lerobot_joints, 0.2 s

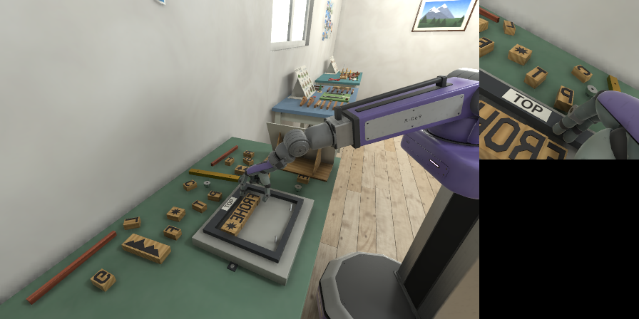R joints -11 74 31 -13 -36 42, 659 116 60, 8 23 -97, 95 -32 0, 65, tips 14 6 122, 23 86 123, 6 87 123, -8 29 72, -17 30 63. Torso joints 714. Base. Camera 609 737 536, 13 -87 -48, -99 -15 -1
{"j1.pos": -10.7, "j2.pos": 73.7, "j3.pos": 31.2, "j4.pos": -12.8, "j5.pos": -35.5, "j6.pos": 42.2, "grip.pos": 70, "thumb_x.pos": 14.4, "thumb_y.pos": 5.9, "thumb_z.pos": 122.0, "index_x.pos": 23.4, "index_y.pos": 86.0, "index_z.pos": 122.9, "middle_x.pos": 6.0, "middle_y.pos": 86.8, "middle_z.pos": 123.1, "ring_x.pos": -8.2, "ring_y.pos": 29.4, "ring_z.pos": 72.4, "little_x.pos": -17.5, "little_y.pos": 30.3, "little_z.pos": 62.6, "t1.pos": 713.5, "forward.pos": 0.0, "left.pos": 0.0, "turn_left.pos": 0.0}

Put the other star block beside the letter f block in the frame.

{"j1.pos": -11.2, "j2.pos": 76.2, "j3.pos": 43.2, "j4.pos": -13.0, "j5.pos": -38.5, "j6.pos": 41.4, "grip.pos": 74, "thumb_x.pos": 15.4, "thumb_y.pos": 5.9, "thumb_z.pos": 122.0, "index_x.pos": 23.4, "index_y.pos": 89.1, "index_z.pos": 122.8, "middle_x.pos": 6.0, "middle_y.pos": 89.5, "middle_z.pos": 123.2, "ring_x.pos": -8.2, "ring_y.pos": 31.4, "ring_z.pos": 77.4, "little_x.pos": -17.5, "little_y.pos": 32.3, "little_z.pos": 69.6, "t1.pos": 713.5, "forward.pos": -0.1, "left.pos": 0.0, "turn_left.pos": 0.0}
